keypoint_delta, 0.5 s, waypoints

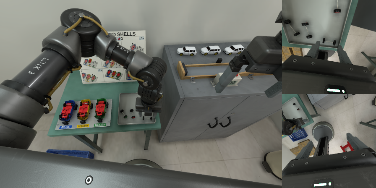R 254 234 180, 0 100 0, 99 0 -12, 110. L 32 558 271, 0 100 0, 100 0 -6, 58. Camera 616, 0 81 58, 100 0 0

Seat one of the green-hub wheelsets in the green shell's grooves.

R499499500 L500527499501500500501501501
